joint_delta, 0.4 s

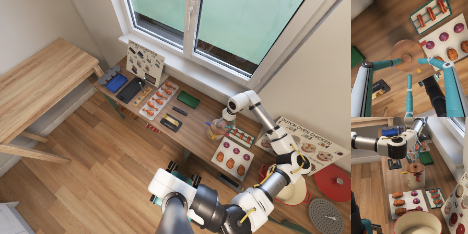R joints 82 33 -80 92 -97 96 35, 524 -74 222, 0 0 -100, -93 -38 0, 51, tips 0 -32 199, 28 16 199, -27 16 199. Torso joints 419. Camera 40 23 1143, 37 21 -90, 48 -88 0

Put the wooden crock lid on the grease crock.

R528511519540533539531501t500500500i500500500m500500500
